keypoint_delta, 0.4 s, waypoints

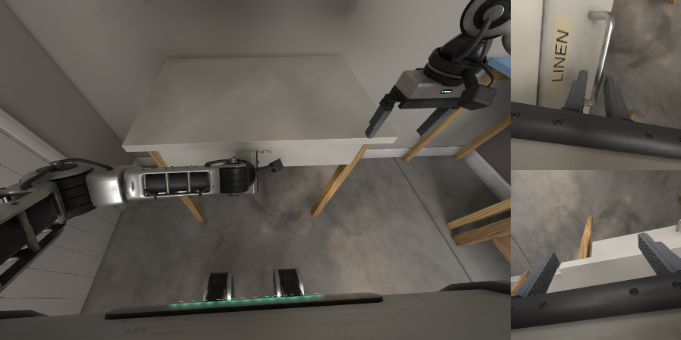R 314 275 304, 0 100 0, -100 0 -5, 110. L 1 469 345, 22 72 66, 2 67 -74, 24. Base. Head -3 54. Camera 1187, 0 81 58, 100 0 0

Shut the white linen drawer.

L490469473 B500500500 E500500
